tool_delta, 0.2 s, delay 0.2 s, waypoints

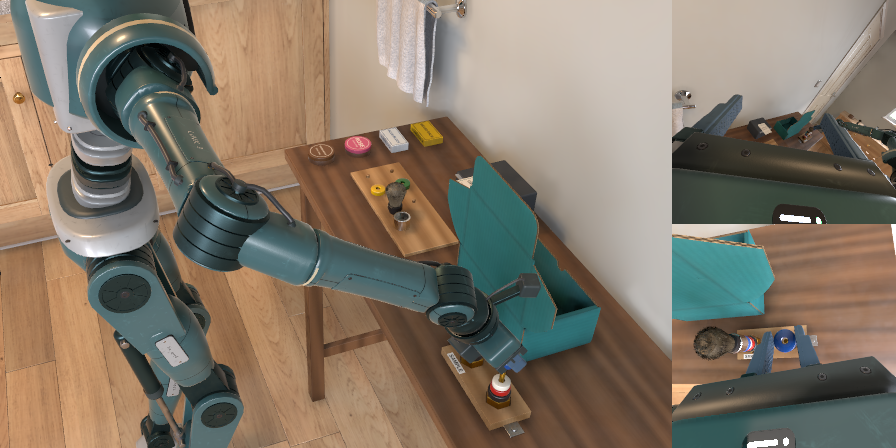R 239 845 756, 50 82 28, 47 1 -88, 30. L -106 442 1476, 89 7 -46, -43 -23 -87, 110. Base. Camera 962, 0 63 78, 100 1 0

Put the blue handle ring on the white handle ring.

R489500516500500501470 L501500500 B499500500
